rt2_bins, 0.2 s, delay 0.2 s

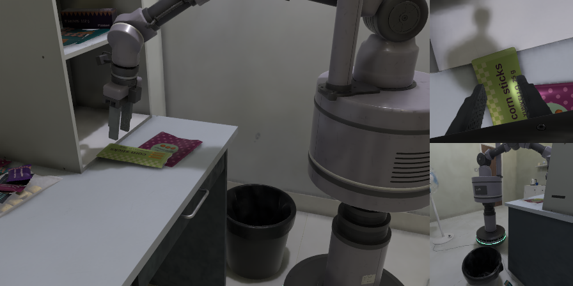R 157 660 827, 11 18 -98, 86 -51 1, 45. Camera -881 588 1282, 88 -16 -44, -18 -98 0

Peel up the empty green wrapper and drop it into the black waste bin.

0 131 132 110 129 128 139 151
